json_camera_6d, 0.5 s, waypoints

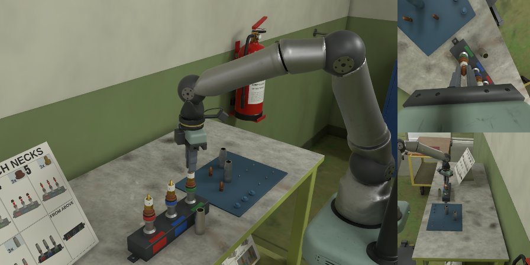R -22 93 1066, -2 91 42, 35 40 -85, 12. Base. Camera 1525, 2 -91 -42
{"arm": {"position": [-0.022, 0.093, 1.066], "rotation": [0.935, -0.127, 0.330, 0.353, 0.401, -0.846], "gripper": 0.012}, "base": [0.000, 0.000, 0.000]}

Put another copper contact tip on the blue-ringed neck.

{"arm": {"position": [-0.021, 0.080, 1.062], "rotation": [0.932, -0.131, 0.337, 0.361, 0.399, -0.843], "gripper": 0.027}, "base": [0.000, 0.000, 0.000]}
